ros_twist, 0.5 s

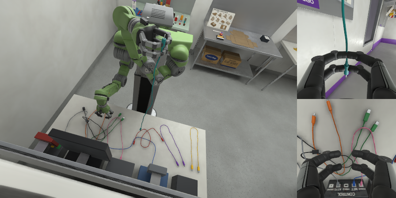R 442 -230 129, 5 0 -100, 0 100 0, 22, tips 18 -19 131, 18 19 131, -18 19 130, -18 -19 131. L 494 91 860, 65 76 3, -76 65 0, 0, tips 19 5 129, 18 -4 130, -18 -10 129, -18 11 129. Base. Camera 893 94 1124, -59 -2 -81, -23 96 14

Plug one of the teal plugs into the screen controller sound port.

right_twist: {linear: {x: 0.002, y: 0.004, z: 0.000}, angular: {x: 0.00, y: 0.00, z: -0.23}}
right_gripper: {position: 0.022}
right_thumb: {thumb_x: 0.000, thumb_y: 0.000, thumb_z: 0.000}
right_index: {index_x: 0.000, index_y: 0.000, index_z: 0.000}
right_middle: {middle_x: 0.000, middle_y: 0.000, middle_z: 0.000}
right_ring: {ring_x: 0.000, ring_y: 0.000, ring_z: 0.000}
left_twist: {linear: {x: -0.001, y: -0.001, z: 0.015}, angular: {x: 0.00, y: 0.00, z: 0.00}}
left_gripper: {position: 0.000}
left_thumb: {thumb_x: 0.000, thumb_y: 0.000, thumb_z: 0.000}
left_index: {index_x: 0.000, index_y: 0.000, index_z: 0.000}
left_middle: {middle_x: 0.000, middle_y: 0.000, middle_z: 0.000}
left_ring: {ring_x: 0.000, ring_y: 0.000, ring_z: 0.000}
cmd_vel: {linear: {x: 0.000, y: 0.000}, angular: {z: 0.000}}
